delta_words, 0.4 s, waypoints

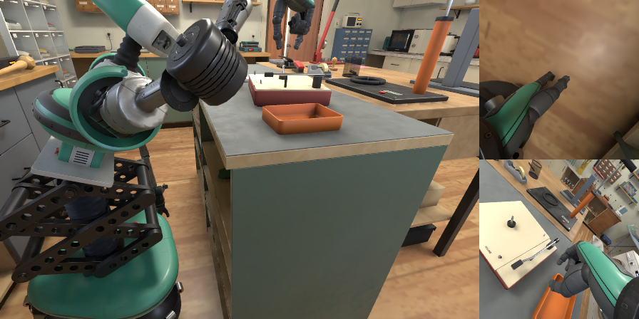R 125 20 676, -1 100 1, 92 1 39, 22, tips 15 21 125, 15 72 126, 7 44 74, -10 40 66, -21 39 59. L -371 960 1036, 70 70 -14, 70 -71 -8, 45, tips 69 -88 86, 35 -146 93, 4 -150 106, -22 -145 97, -34 -69 109. Base. Camera 1057, 1 47 88, 100 -1 0

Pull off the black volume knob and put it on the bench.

R right 0 close 1t500500500i500500500r500500500l501500500 L left 5 up 5 away 34 tipaway 1 ccw 27 tipright 1 open 1t500500500i499500500m500497497r500498496l500500499 B500500500
